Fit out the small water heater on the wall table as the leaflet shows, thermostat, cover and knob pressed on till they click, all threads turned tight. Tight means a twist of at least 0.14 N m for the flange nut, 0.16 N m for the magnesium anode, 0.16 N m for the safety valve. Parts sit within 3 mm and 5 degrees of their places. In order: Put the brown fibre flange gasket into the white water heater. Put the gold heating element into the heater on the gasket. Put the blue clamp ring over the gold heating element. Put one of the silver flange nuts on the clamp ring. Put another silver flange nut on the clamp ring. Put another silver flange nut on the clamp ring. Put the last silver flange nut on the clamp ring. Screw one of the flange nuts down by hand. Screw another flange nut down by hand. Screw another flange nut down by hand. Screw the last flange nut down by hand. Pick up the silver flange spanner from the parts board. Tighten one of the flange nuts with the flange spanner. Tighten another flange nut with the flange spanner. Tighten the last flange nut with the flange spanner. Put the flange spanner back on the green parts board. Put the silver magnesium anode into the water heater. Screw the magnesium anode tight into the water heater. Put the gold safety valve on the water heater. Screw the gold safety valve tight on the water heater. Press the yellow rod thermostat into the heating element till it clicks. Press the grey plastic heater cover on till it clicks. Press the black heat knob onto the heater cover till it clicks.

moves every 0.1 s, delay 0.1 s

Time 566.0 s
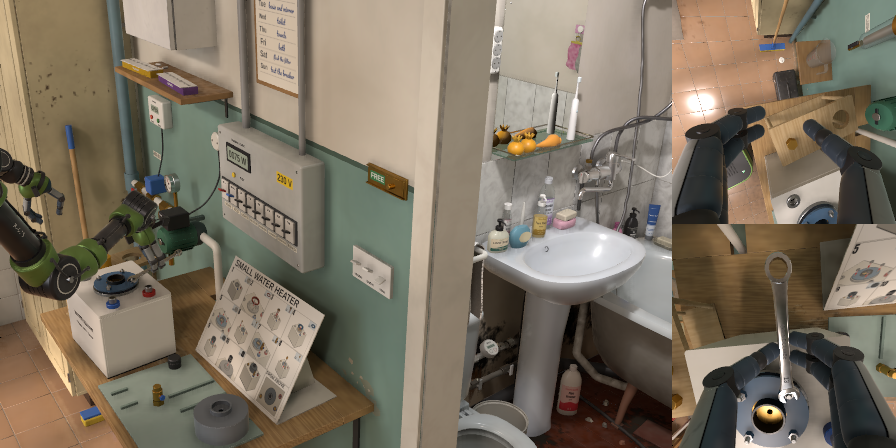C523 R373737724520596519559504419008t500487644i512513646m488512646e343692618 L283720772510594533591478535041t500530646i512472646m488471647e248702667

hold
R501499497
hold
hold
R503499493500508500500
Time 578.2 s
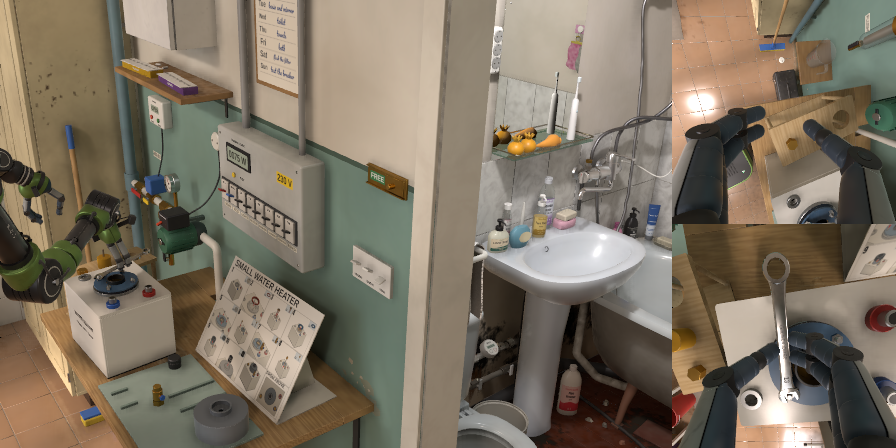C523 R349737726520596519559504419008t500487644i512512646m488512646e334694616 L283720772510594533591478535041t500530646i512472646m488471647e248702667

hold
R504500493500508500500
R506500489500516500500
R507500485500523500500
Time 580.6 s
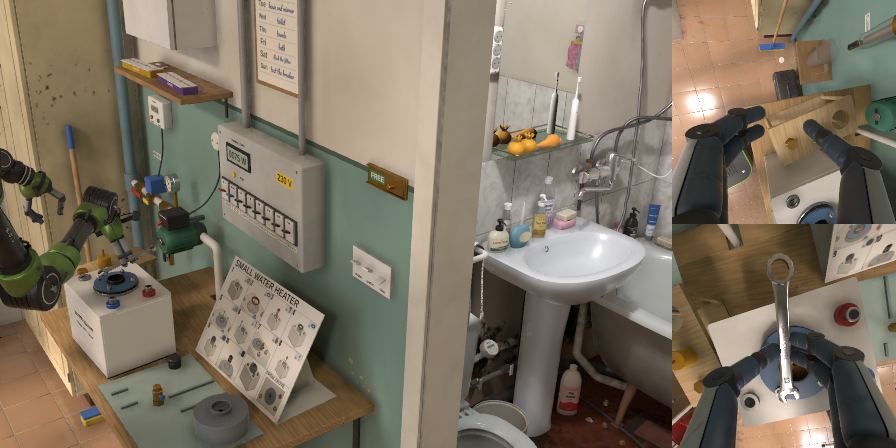C523 R355731719524595518548505412008t500488644i512514646m488513646e334696612 L283720772510594533591478535041t500530646i512472646m488471647e248702667

R510497425502470494500
R512502418500467493500
R512505416497465492500
R512506416495463491500
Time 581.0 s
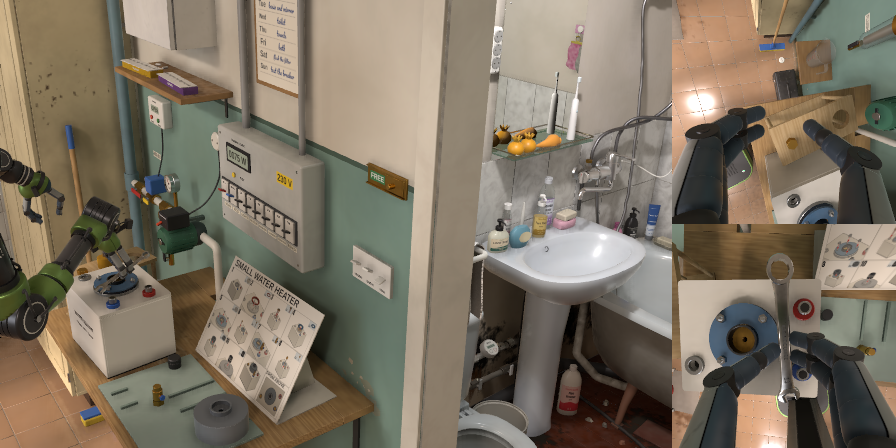C523 R358730696523593528574502433008t500488644i512514646m488513646e332702593 L283720772511594533591478535041t500530646i512472646m488471647e248702667

R511508417492462491500
R511513420490461491500
R511522425488461492500
R510538436487460493500
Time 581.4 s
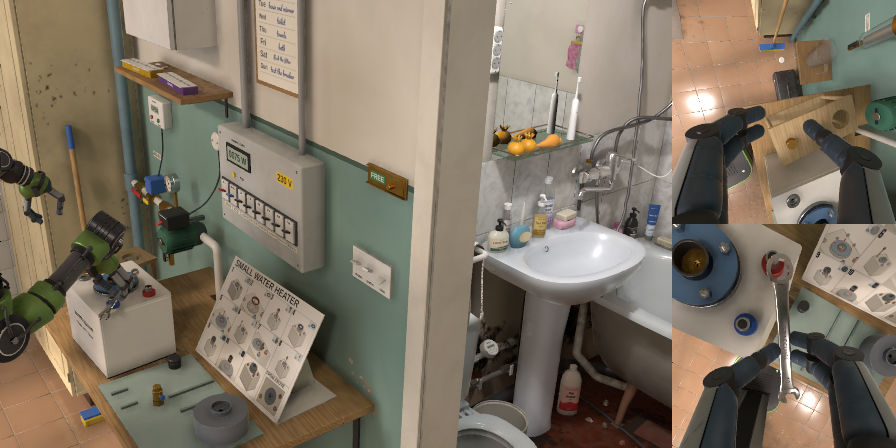C523 R362733671521593530594489469008t500488644i512514646m488513646e328704577 L283720772510594533591478535041t500530646i512472646m488471647e248702668

R508555448486460494500
R506569461486461495500
R504577471487463496500
R502580479487465498500
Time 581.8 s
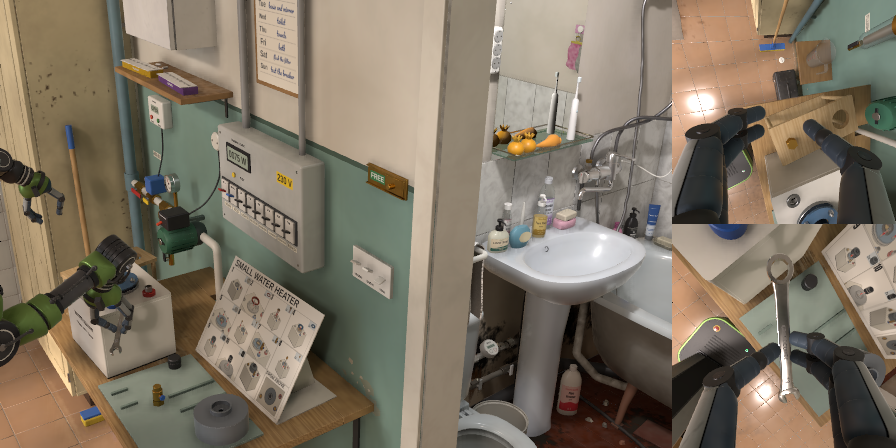C523 R365750655516596525597481513008t500488644i512514646m488513646e325704572 L283720772510594533591478535041t500530646i512472646m488471647e248702668

R501579485486468501500
R500573490484472504500
R500564494484477506500
R499551497485483507500
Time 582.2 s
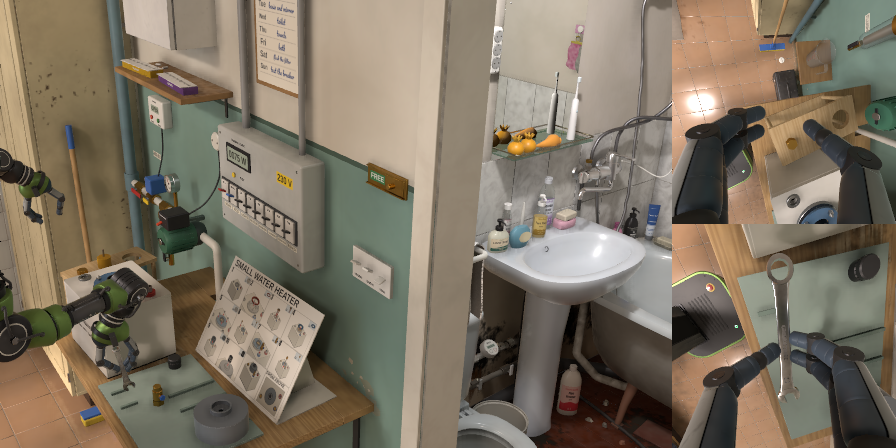C523 R365776650507599514586487548008t500488644i512514646m488513646e329704578 L283720772510594533591478535041t500530646i512472646m488471647e248702668

R499538498488488506500
R500527499492493504500
R499520498
R499516498
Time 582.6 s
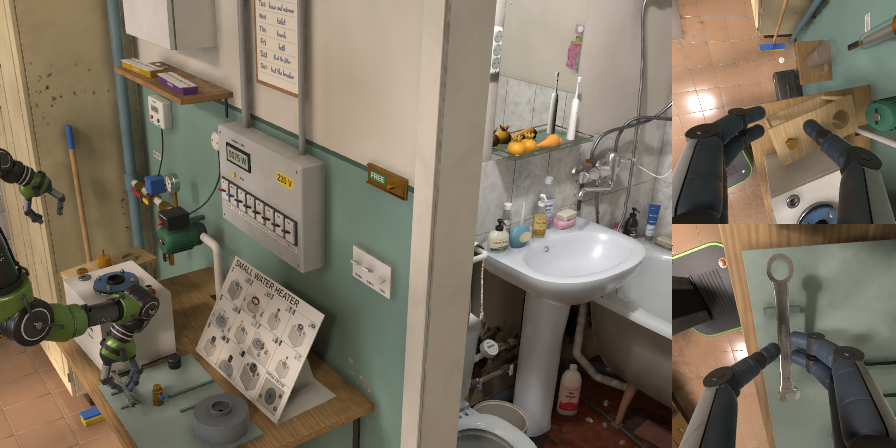C523 R365789649500600501580499561008t500488644i512514646m488513646e336702589 L283720772510594533591478535041t500530646i512472646m488471647e248702668

R499514498
R500512499
R500509500
hold
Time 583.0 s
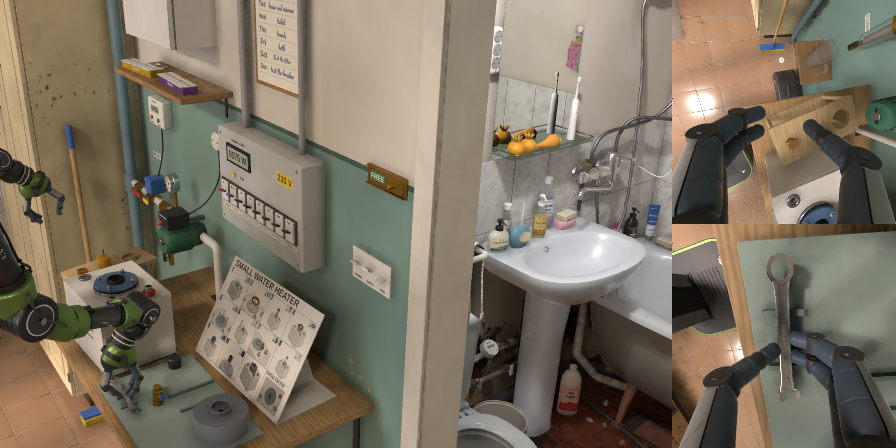C523 R365793649500600501579500561008t500488644i512514646m488513646e338701592 L283720772510594533591478535041t500530646i512472646m488471647e248702667

R500502499
hold
R500500499t500511495i500491496m500489495
hold
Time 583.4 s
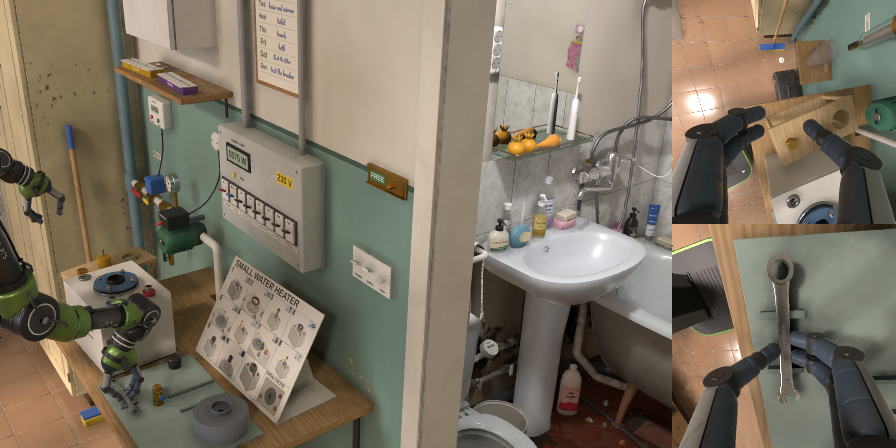C523 R365794649500600501579500561008t500488643i512514646m488513646e338701593 L283720772510594533591478535041t500530646i512472646m488471647e248702668

hold
Rt500506498i500495499m500494498
Rt500501500i500500501m500500501
Rt500499500i500502500m500502500
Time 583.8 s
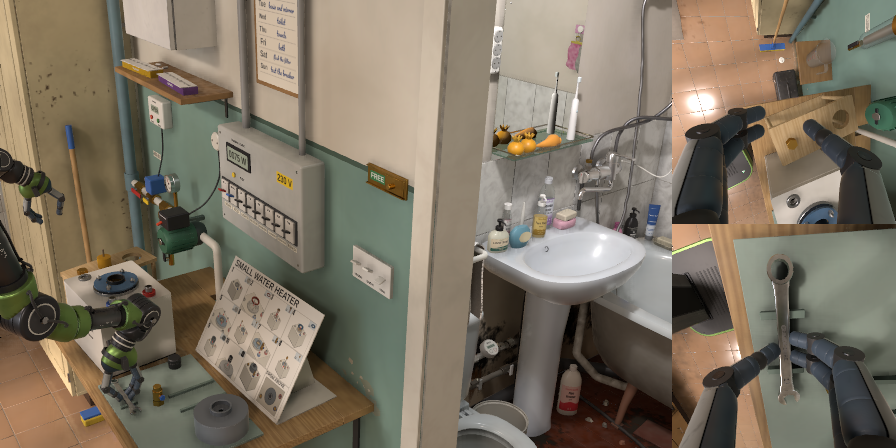C523 R365794649500600501579500561009t500487644i512514646m488513646e338701593 L283720772510594533591478535041t500530646i512472646m488471647e248702668

Rt500497500i500503500m500503500
Rt500497500i500504500m500504500
Rt500495500i500505500m500506500
Rt500495501m500507500
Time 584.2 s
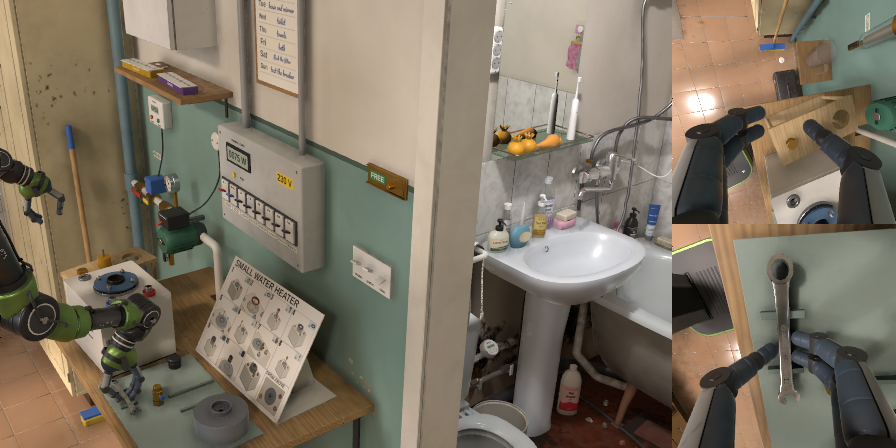C523 R365794649500600501579500561015t500484644i512517646m488516646e338701593 L283720772510594533591478535041t500530646i512472646m488471647e248702668

Rt500495501m500507500
hold
Rm500504501
Rt500498501m500500501
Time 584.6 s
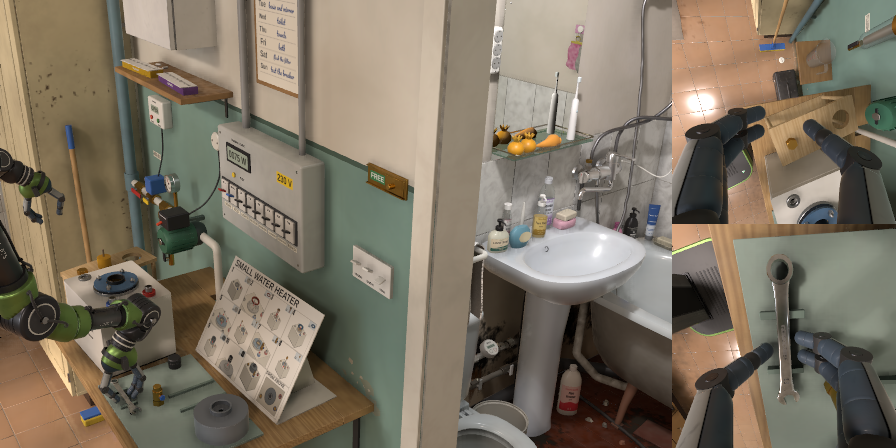C523 R365794649500600501579500561026t500479645i512520646m488523646e338701593 L283720772510594533591478535041t500530646i512472646m488471647e248702668

Rt500498501m500499501
Rm500498500
hold
Rm500498500
hold
R500499499t500496500i500504500m500503500 L501500498499500500500
R500493498501501500500t500495500 L507505494498498500500
R501485498502503499500t500495500 L516513489495495500500
R505475498505510497500t500498500 L528524482491490500500
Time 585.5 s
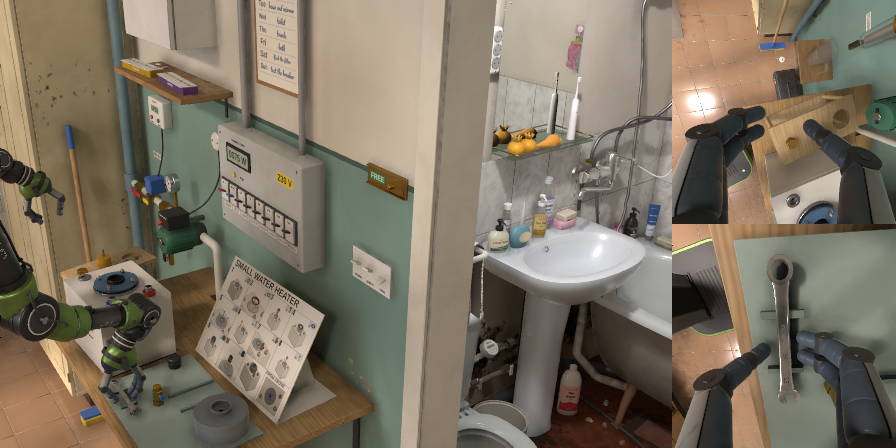C523 R365794649500600501579500561030t500476646i512523646m488523647e338701593 L284721772510594532591478536041t500530646i512472646m488471647e248702668

R510470496509519496500t500501500 L539533476486485501500
R520465495511530496500 L545539472483481501500
R527463494511539497500 L547541471481479502500
R535463494508545499500 L542539475483480502500
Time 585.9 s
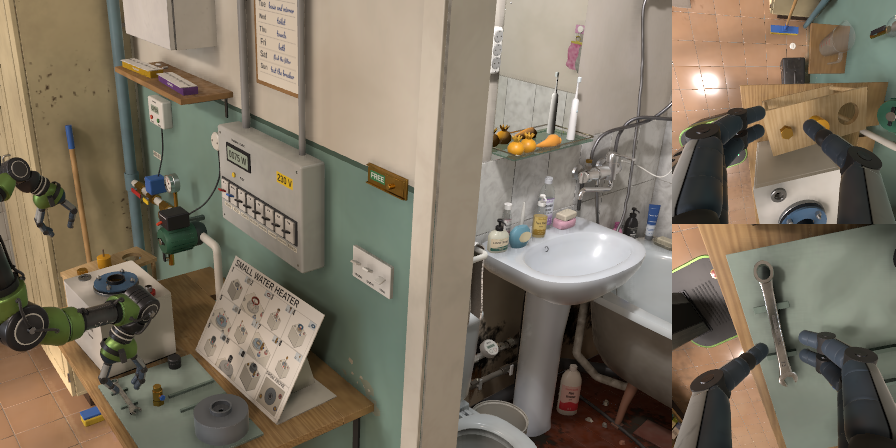C523 R368785649504600508588493546033t500474646i512524646m488524647e334703585 L294730766506598520585484551041t500530646i512472646m488471647e250702666

R538467493504548503500 L535537480486482503500
R538476494498547506500 L524532486490487502500
R534484495494542509500 L515527490493491502500
R527492497492533509500 L507518494496495501500
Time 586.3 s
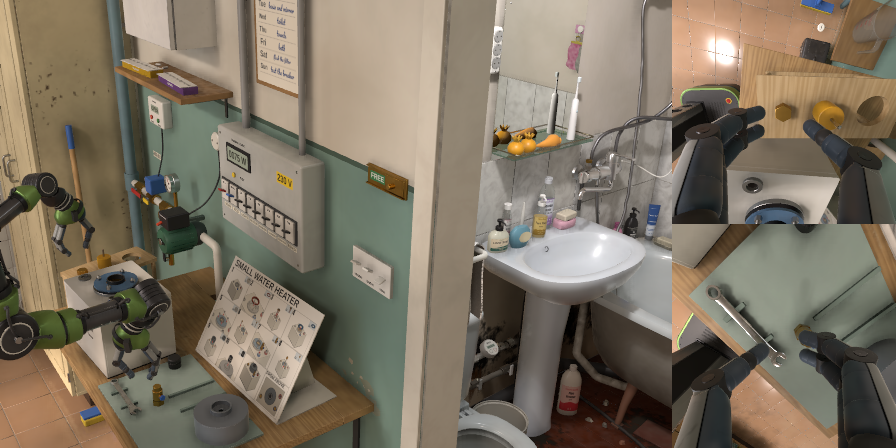C523 R380775647508599510600493496032t500475646i512524646m488524647e333703580 L306743758501600504573497568041t500530646i512472646m488471647e255701668

R518497497492523508500
R510500498495513505500 L500502498499499500500
R504500498497506502500
L499499499
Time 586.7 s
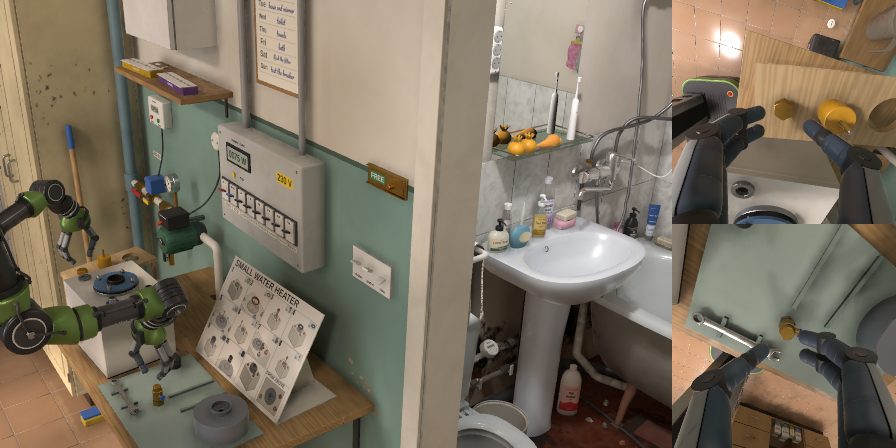C523 R387773646500600501594500466032t500475646i512524646m488524647e339703584 L308747757500600500570500572041t500530646i512472646m488471647e255701668

hold
hold
hold
hold
hold
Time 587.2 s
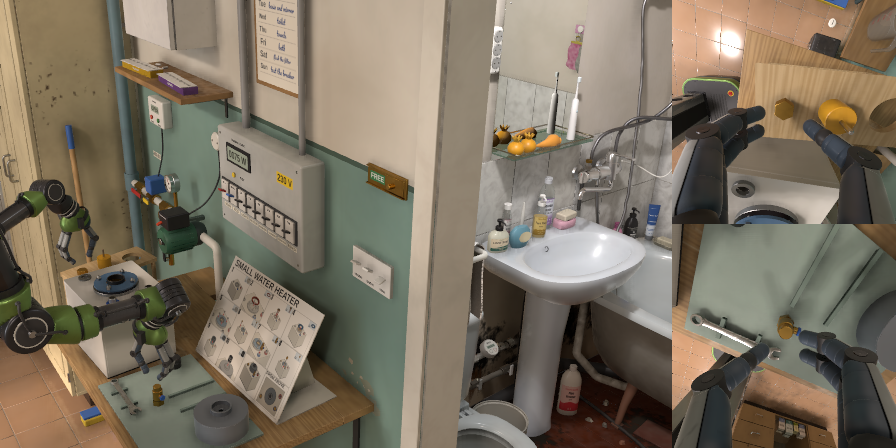C523 R387773646500600500594500465032t500475646i512524646m488524647e339702585 L308747757500600499570501572041t500530646i512472646m488471647e256701669

hold
R499500500
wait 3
L500509499
L500518499
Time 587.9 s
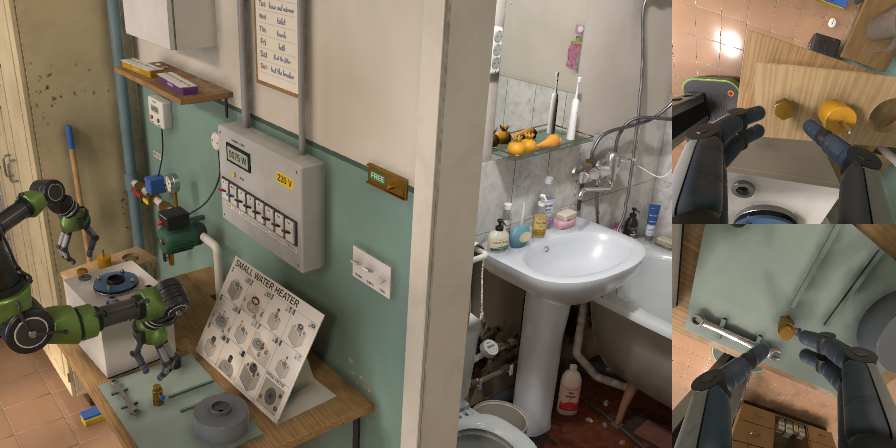C523 R387773646500600500594500465032t500475646i512524646m488524647e339702585 L308747757500600500570501572041t500530646i512472646m488471647e256701669

L500526498
L500527498
L500522498
L500516499
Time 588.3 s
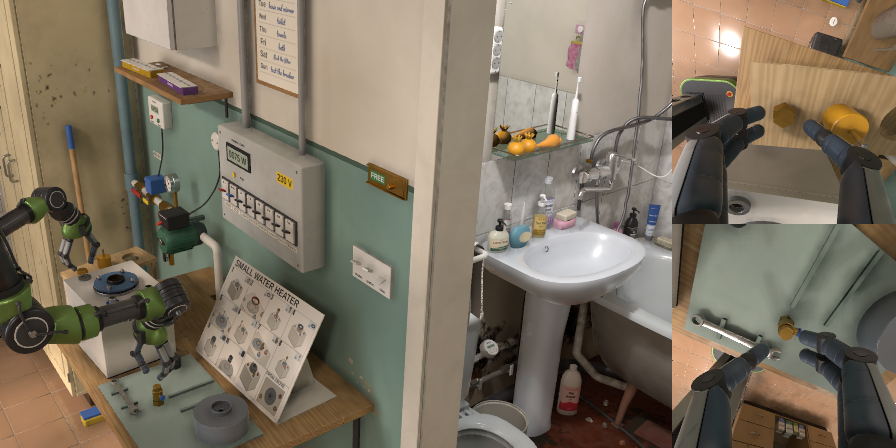C523 R387773646500600500594500465032t500475646i512524646m488524647e339702585 L308754757499600499570501572041t500530646i512472646m488471647e255701668

L499509499501500499500
hold
L499501499
hold
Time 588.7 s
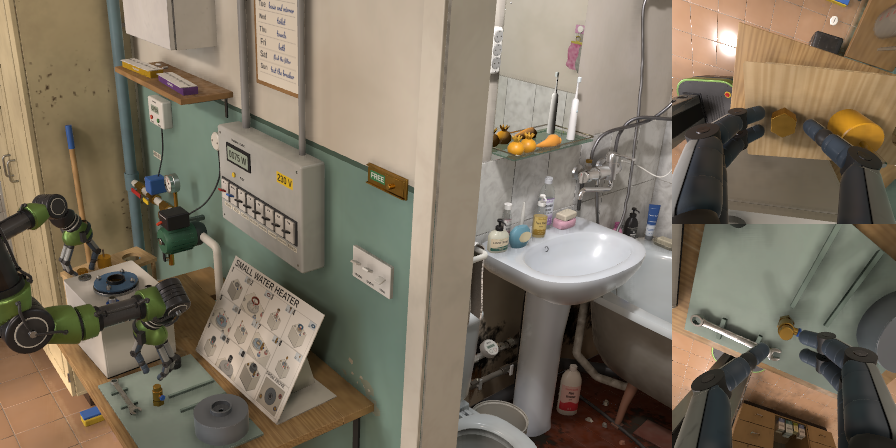C523 R387773646500600500594500465032t500475646i512524646m488524647e339702585 L308758757500600500570500572041t500530646i512472646m488471647e255701668

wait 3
Lt500491500i500508500m500508500
Lt500488500i500512500m500512500
Lt500488500i500512500m500512500
Lt500497500i500501500m500501500
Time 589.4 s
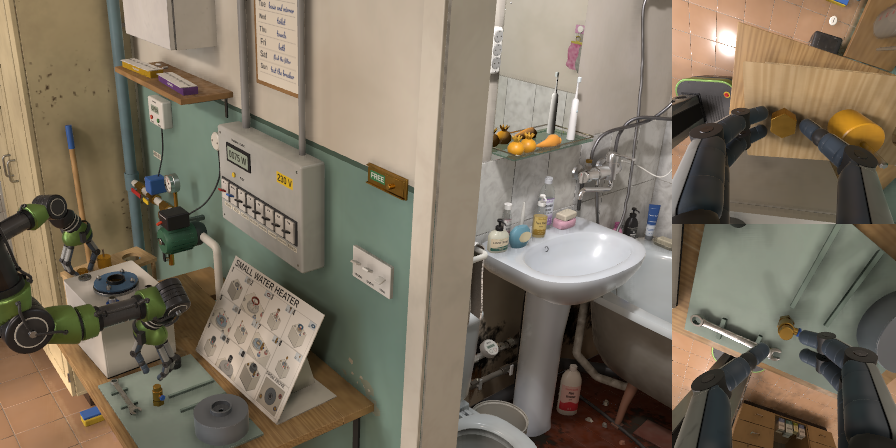C523 R387773646500600500594500465032t500475646i512524646m488524647e339702585 L309758757500600500570500572029t500524646i512477647m488477647e255701668

Lt500495498i500503499m500503499
Lt500489495i500508497m500508497
Lt500484493i500512495m500512495
Li500512496m500512496
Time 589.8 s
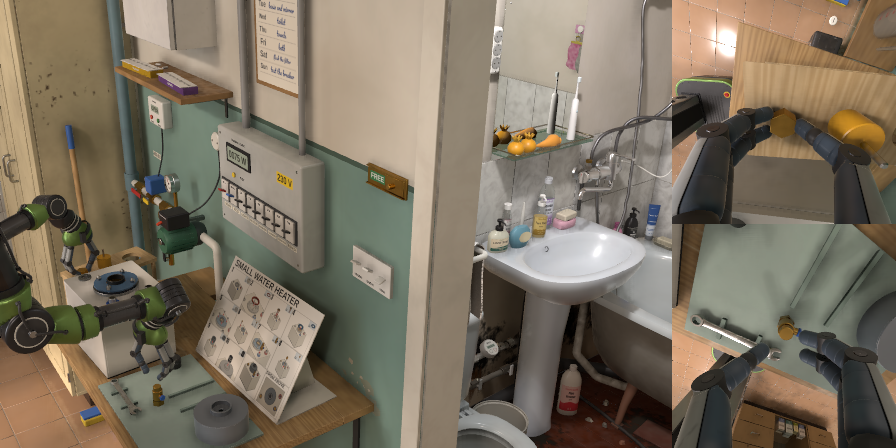C523 R387773646500600500594500465032t500475646i512524646m488524647e339702585 L309759757500600500570500572021t500519645i512480646m488480647e255701668

Li500513496m500513496
Lt500486495
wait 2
L499496499
L499492499
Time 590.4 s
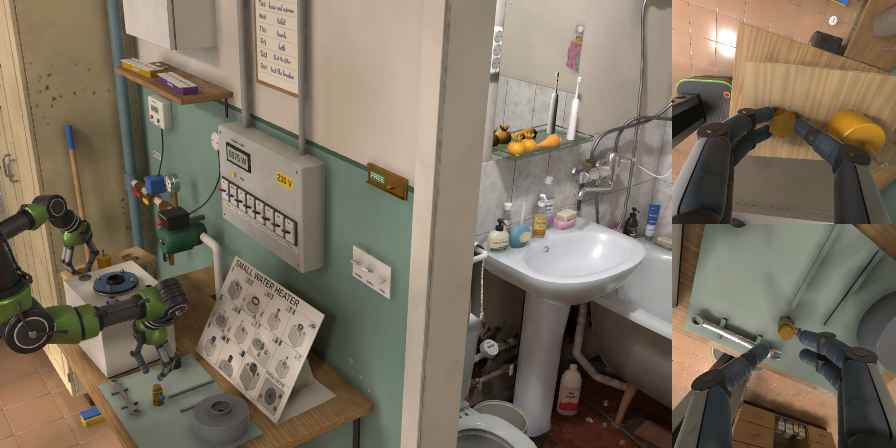C523 R387773646500600500594500465032t500475646i512524646m488524647e339702585 L308759757500600500570500572020t500518644i512481646m488481646e255701668

L499483499
L500474499
L500460500
L500450499
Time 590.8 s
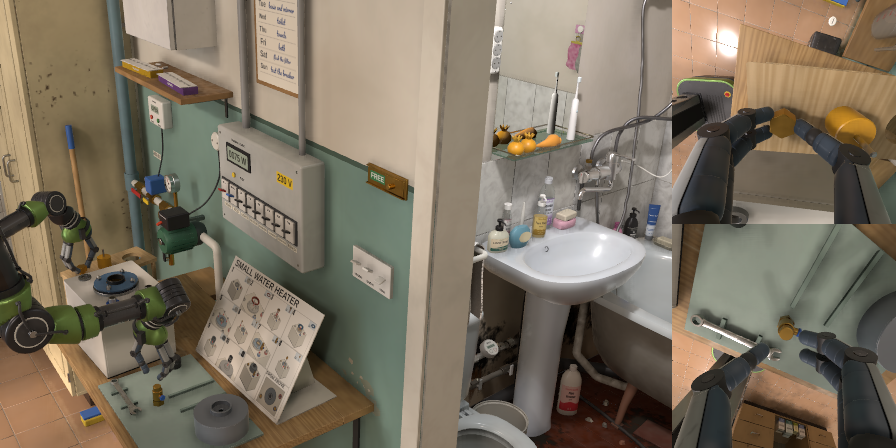C523 R387773647500600500594500465032t500475646i512524646m488524647e339702585 L308755757500600500570500572020t500518645i512481646m488481646e255701668

L500444499
L499441499
L500439498500502500500
L502439494499504500500
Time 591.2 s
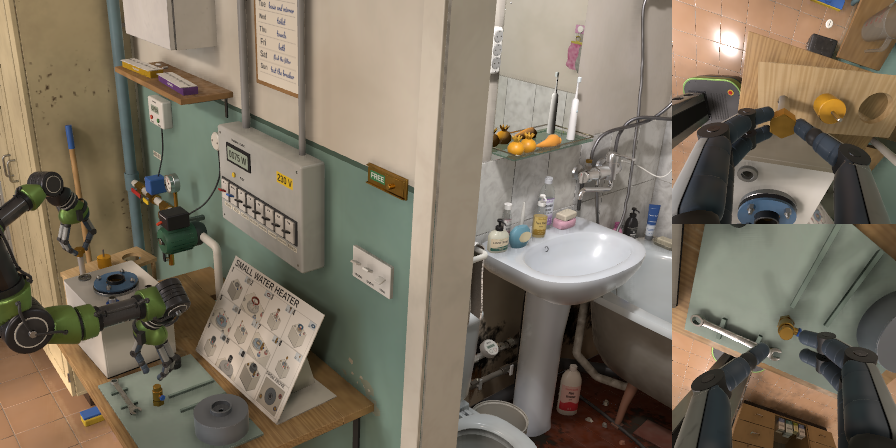C523 R387773646500600500594500465032t500475646i512524646m488524647e339702585 L308738757500600500570499572020t500518645i512481646m488481646e256701669

L506446482499507500500
L512455469500510500500
L518463454500514501500
L522467443500516501500
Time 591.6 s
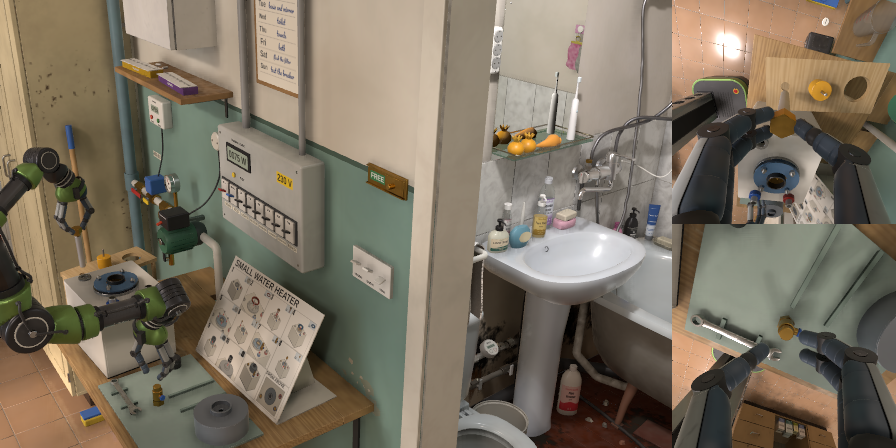C523 R387773647500600499594500465032t500475646i512524646m488524647e339702585 L310721753501600500574499567020t500518645i512481646m488481646e258700672

L522471442499516500500
L521477446499515500500
L517485456499512500500
L513493466499509500500
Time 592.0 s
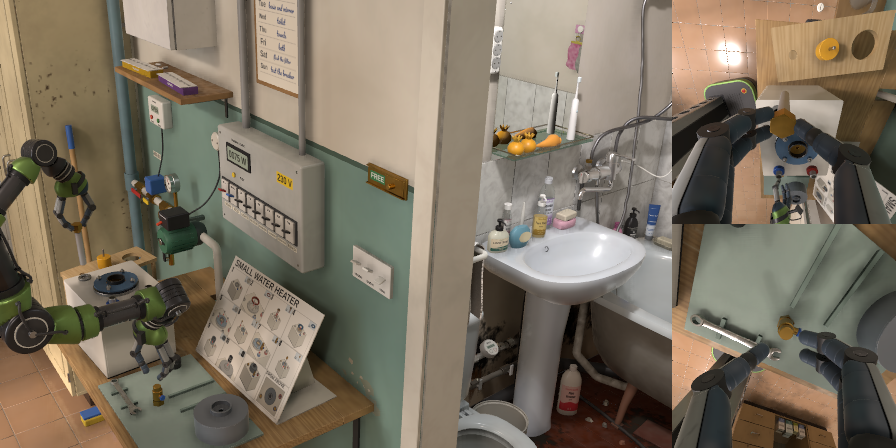C523 R387773646500600500594500465032t500475646i512524646m488524647e339702585 L317711736500600501584500554020t500518645i512481646m488481646e258701667

L508503477499507500500
L504510486499505500500
L501510493
hold
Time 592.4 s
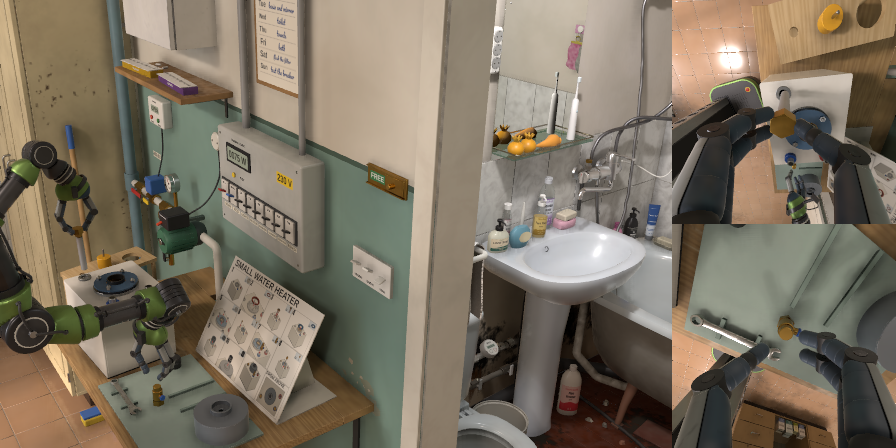C523 R387773646500600500594500465032t500475646i512524646m488524647e339702585 L321711727500600500589500546020t500518645i512481646m488481646e258702663

L499502498500501499500
hold
hold
hold
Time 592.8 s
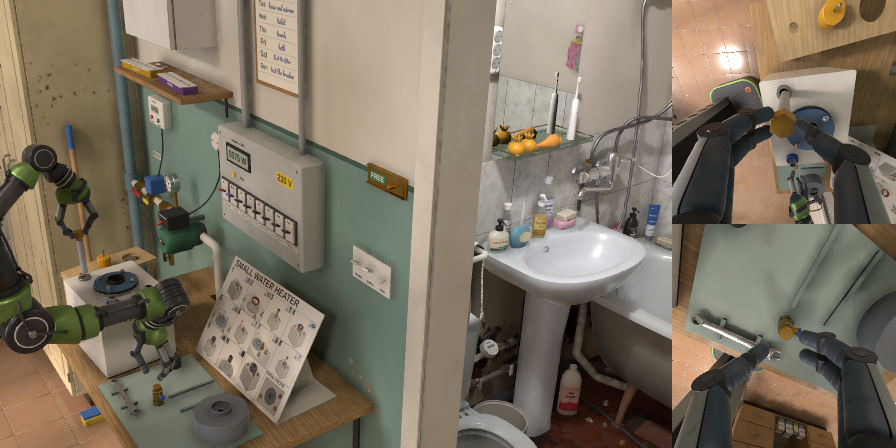C523 R387773646500600500594500465032t500475646i512524646m488524647e339702585 L321713726500600500590500544020t500518645i512481646m488481646e257702662

hold
L500500500500500501500
L501502500500500502500
L501504500
L501505500499500502500
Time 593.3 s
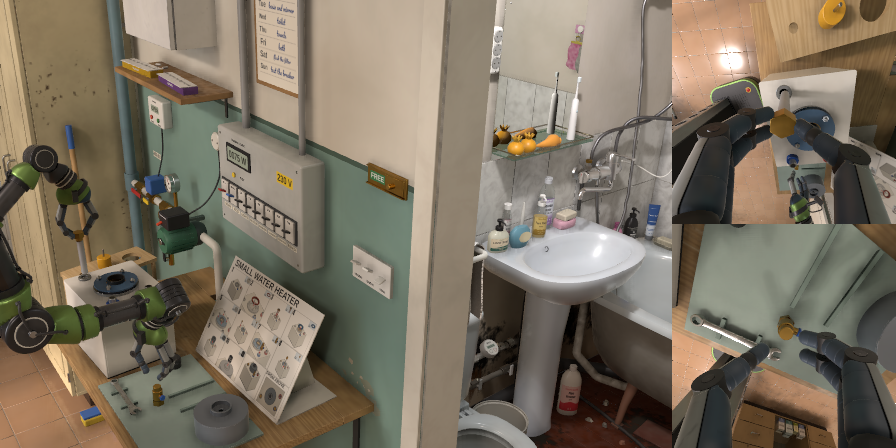C523 R387773646500600500594500465032t500475646i512524646m488524647e339702585 L322714726499600500590501544020t500518645i512481646m488481646e257702663

hold
L500501499500500501500
hold
hold
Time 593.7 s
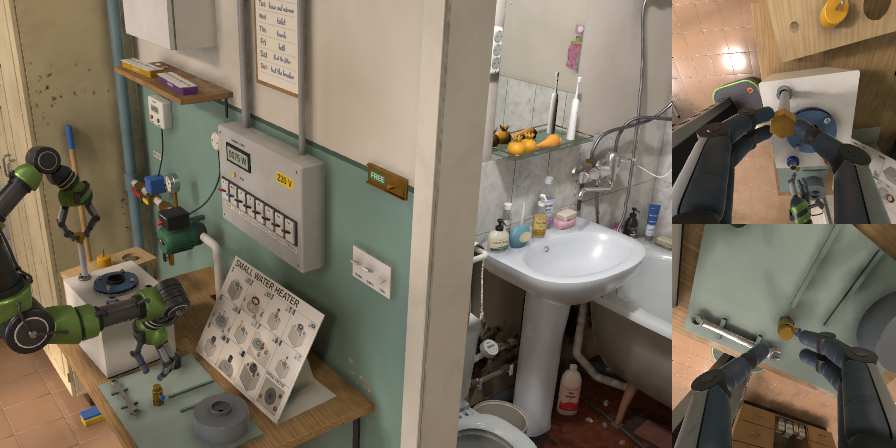C523 R387773646500600500594500465032t500475646i512524646m488524647e339702585 L322715726498600499590503544020t500518645i512481646m488481646e258702663

L499499499
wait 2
L498500499t500487495i500513495
hold
L498502499
L498504499
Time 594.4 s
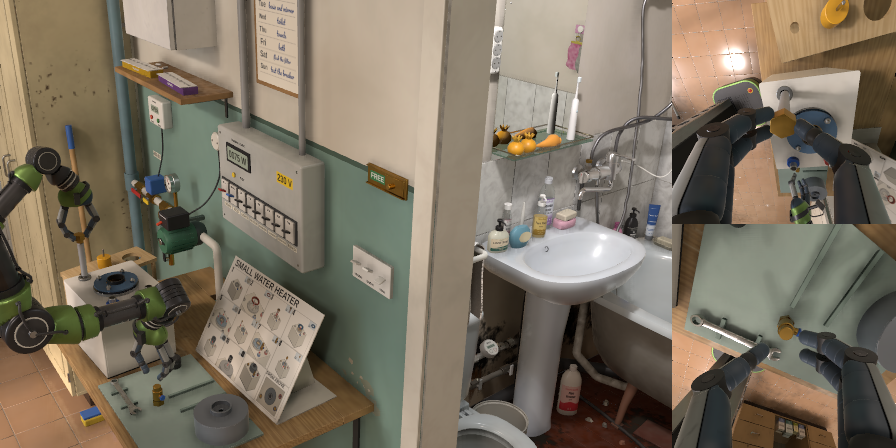C523 R387773646500600500594500465032t500475646i512524646m488524647e339702585 L322715726497600499590503544020t500518645i512481646m488481646e257702663

L499505499
L499505499
L499504499
hold
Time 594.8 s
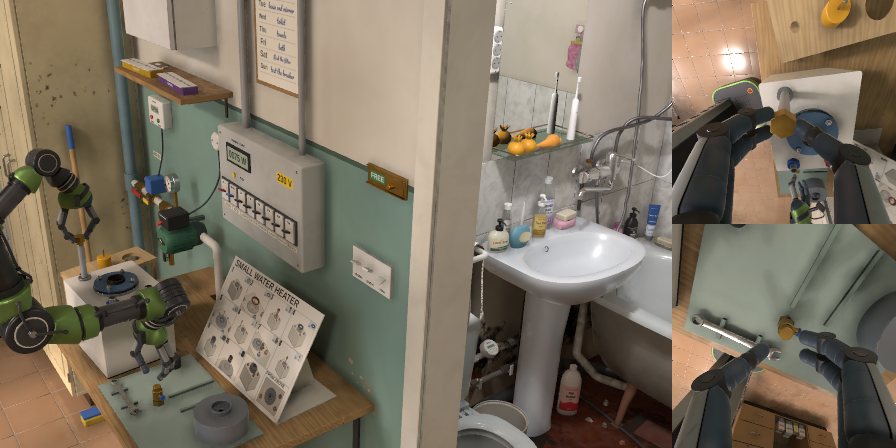C523 R387773646500600500594500465032t500475646i512524646m488524647e339702585 L322717726497600499590503544020t500518645i512481646m488481646e257702662

hold
hold
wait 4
L499513499500497500500
L499527499500495500500
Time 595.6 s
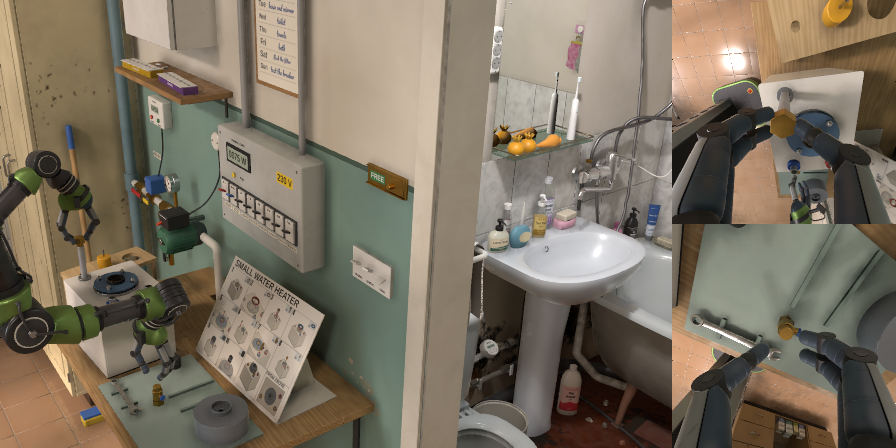C523 R387773646500600500594500465032t500475646i512524646m488524647e339702585 L321718726497600499590503544020t500518645i512481646m488481646e257702662

L499540499500492500500
L499543499500492500500
L499545499500491500500
L499543499500492499500
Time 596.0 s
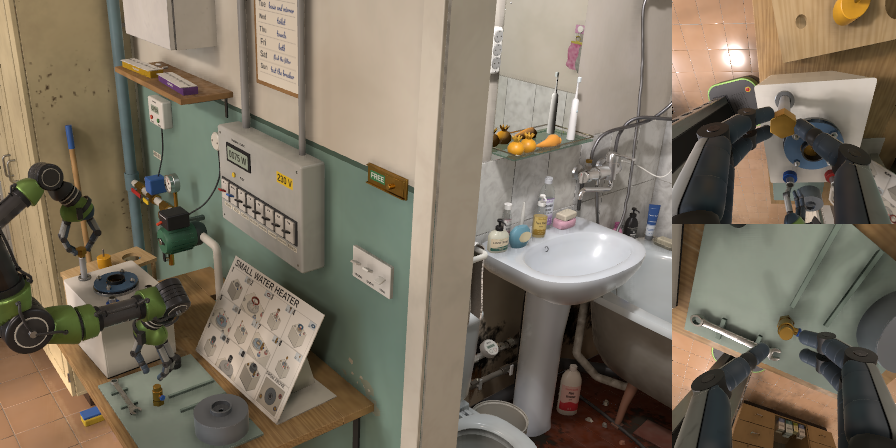C523 R387773646500600500594500465032t500475646i512524646m488524647e339702585 L321728726497600499586503550020t500518645i512481646m488481646e254703658

L499534499
L499523499501497500500
L499515499
L499511499
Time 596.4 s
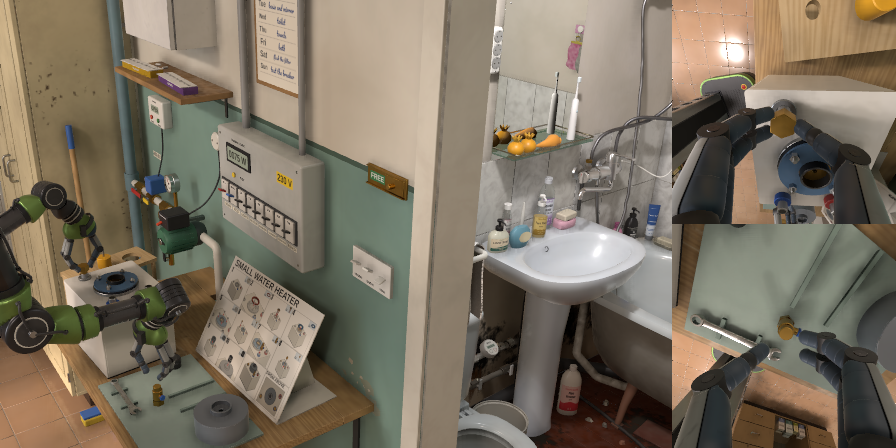C523 R387773646500600500594500465032t500475646i512524646m488524647e339702585 L322740726498600498583503556020t500518645i512481646m488481646e251703655

L499507499
hold
hold
L499499500500500499500
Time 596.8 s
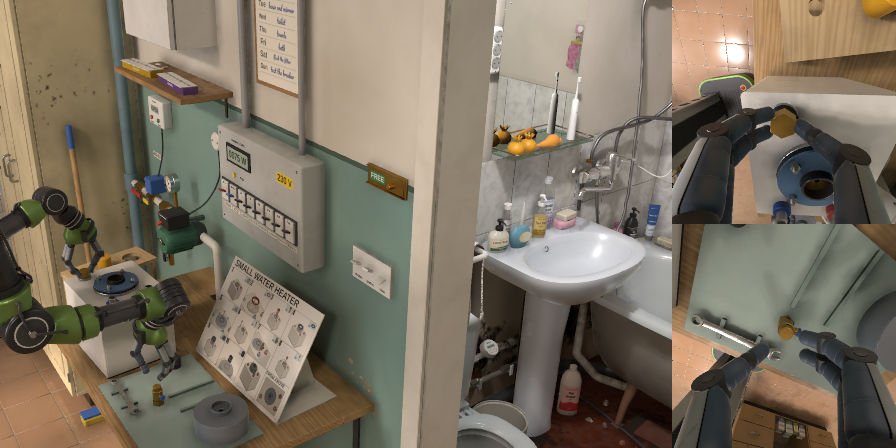C523 R387773646500600500594500465032t500475646i512524646m488524647e339702585 L322743726497600499582503557020t500519645i512481646m488481646e251703655

hold
hold
hold
L498499499501521499500t500488496m500512495
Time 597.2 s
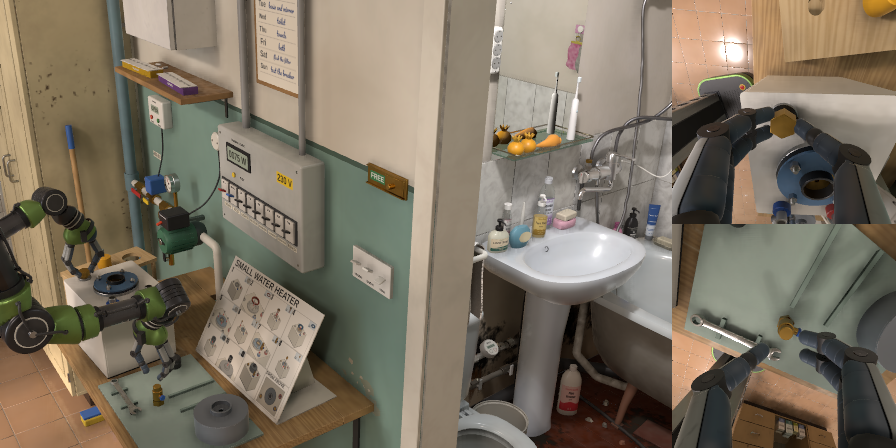C523 R387773646500600500594500465032t500475646i512524646m488524647e339702585 L322743726498600499582502557020t500519645i512481646m488481646e250703654

L497500499501543498500
L497500500501560498500t500489497i500511496m500511496
R499499500 L498500500500567498500
L498499500500569499500i500509497m500509497
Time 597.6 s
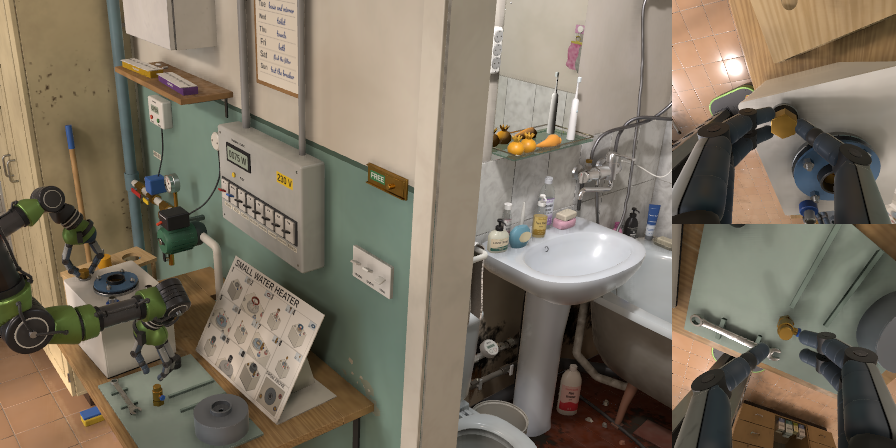C523 R388773646500600500594500465032t500475646i512524646m488524647e339702585 L321743726498600500597502526020t500520645i512482646m488482646e251703656

L499500501499570499500
L499500501499570499500
L499500501499567499500t500491498i500507498m500506498
L499500501499547500500t500497499i500502499m500502499
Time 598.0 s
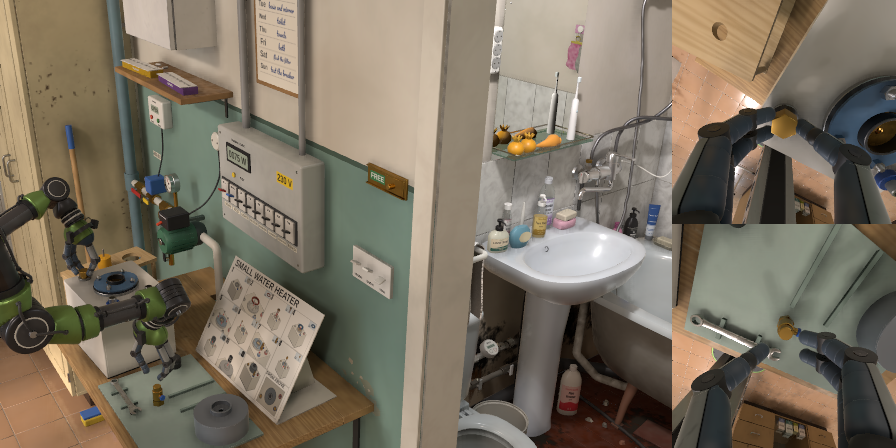C523 R387773646500600500594500465032t500475646i512524646m488524647e339702585 L321743726499600501588501452020t500520645i512482646m488482646e256702665

L499500501499525500500t500501500i500499500m500499500
L499500500499507500500t500502500i500497500m500498500
L499500500500496500500t500503500i500496500m500497500
L499500499500477500500t500503500i500496500m500496500
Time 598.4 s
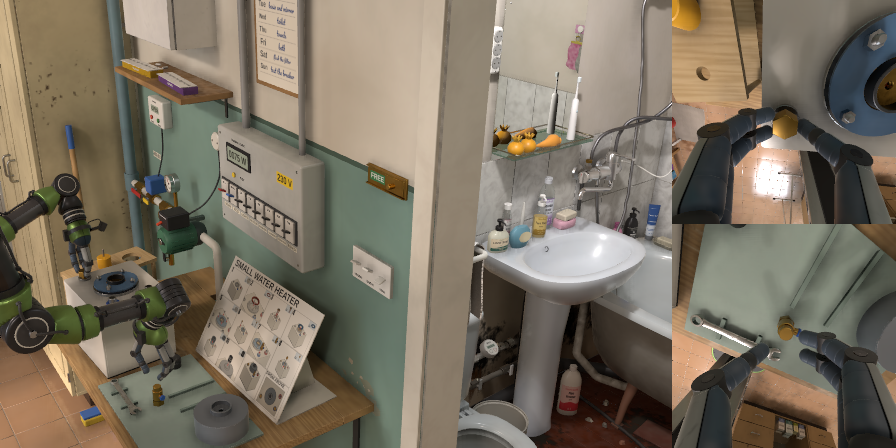C523 R387773647500600500594500465032t500475646i512524646m488524647e339702585 L321743726500600500562500422024t500522646i512481646m488481646e260700670

L498500499500458500500i500497500
L498499498500443500500
L499499498500437500500i500498500m500498500
L499499498500435500500
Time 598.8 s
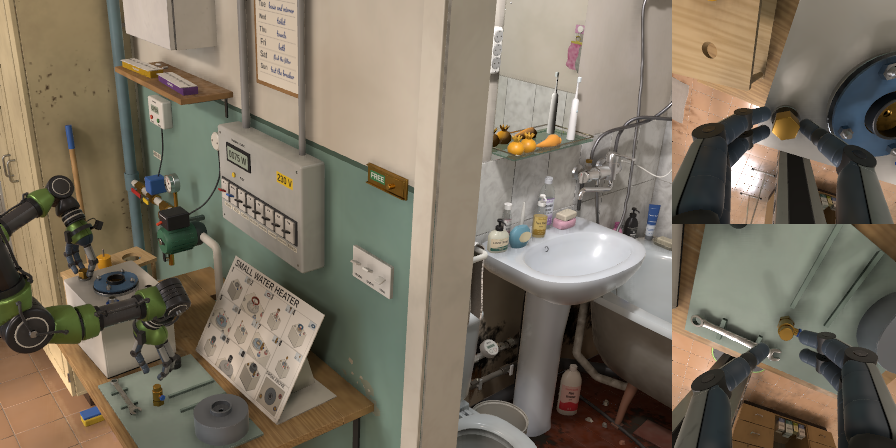C523 R387773647500600500594500465032t500475646i512524646m488524647e339702585 L321744727499600500586501449031t500526646i512478646m488477646e257701666

L500499499501434499500i500503501m500503501
L500499499501434499500
L500499499502437499500m500504501
L501499499501456499500t500498500i500501500m500501500
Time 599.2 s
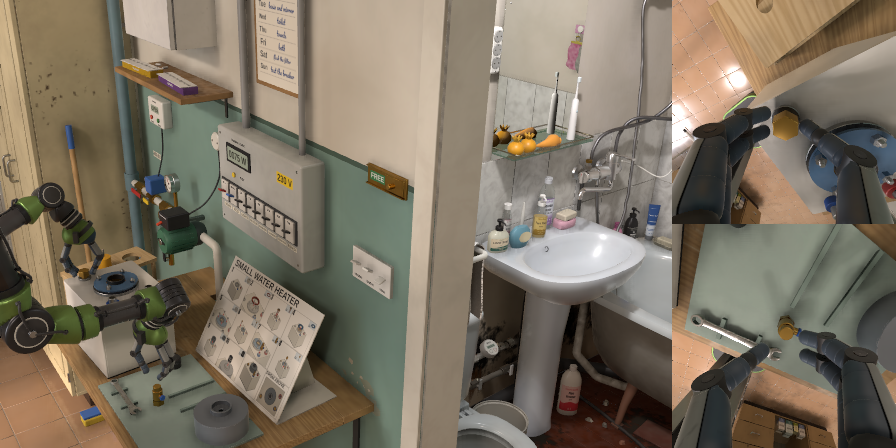C523 R387773646500600500594500465032t500475646i512524646m488524647e339702585 L321744726499600499598502520030t500526646i512478647m488478647e251703657

L501499499501480499500t500494499i500503499m500503499
L500499499501513499500t500496500i500503500m500503500
L499499499500540500500t500497500i500501500m500501500
L498500499500557500500t500496498i500503499m500504499
